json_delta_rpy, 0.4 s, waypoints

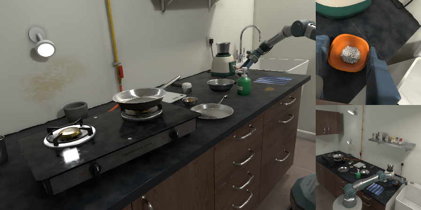R 822 -278 22, 61 37 -70, 58 -81 7, 80. Base. Camera -130 1591 435, 70 -64 -32, -69 -72 -9

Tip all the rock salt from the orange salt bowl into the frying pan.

{"arm": {"position": {"x": -1.5, "y": -0.3, "z": 16.0}, "rotation": {"roll": -0.2, "pitch": -0.2, "yaw": 0.5}, "grip": 0.78}, "base": {"forward": 0.0, "left": -0.1, "turn_left": 0.0}}
